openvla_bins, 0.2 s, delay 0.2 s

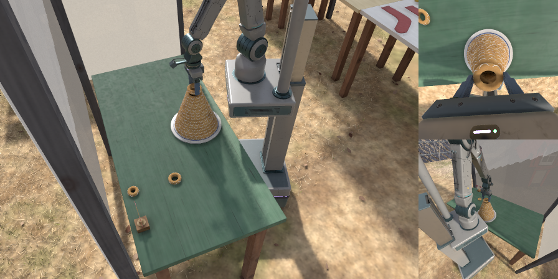R -68 -238 1490, 1 67 75, -37 -69 62, 67. Base. Camera 1207, 0 -66 -75

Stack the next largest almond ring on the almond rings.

128 129 129 128 128 128 153 128 128 128
